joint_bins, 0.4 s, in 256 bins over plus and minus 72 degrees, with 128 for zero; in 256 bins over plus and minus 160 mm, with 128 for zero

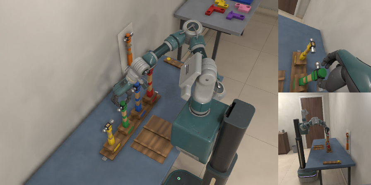R joints 115 47 -112 123 -92 41 -158, 455 -11 267, 3 3 -100, 54 84 4, 36, tips 15 21 124, 24 73 125, 6 72 125, -10 40 66, -22 39 60. Torso joints 620. Base. Camera -132 639 1304, 40 -54 -74, -83 -55 -4

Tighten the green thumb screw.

128 127 128 128 128 128 129 63 128 132 128 128 124 128 128 125 128 129 128 128 128 128 128 128 128 128 128
